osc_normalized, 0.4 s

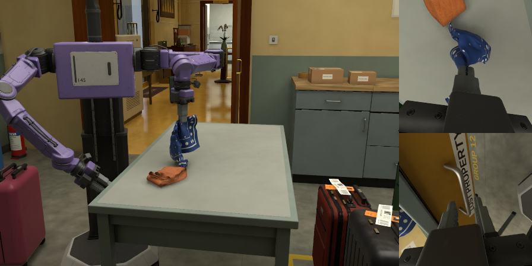R 413 46 75, -2 76 -65, -21 -64 -74, 30. L 377 355 339, -1 0 -100, -87 -50 1, 2. Base. Camera 1878 194 682, -96 15 -26, 15 99 0

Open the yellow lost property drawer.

[-0.002, 0.161, -0.124, 0.000, 0.000, 0.000, 0.46, 0.000, 0.000, 0.000, 0.000, 0.000, 0.000, 1.00, 0.000, 0.000, 0.000]
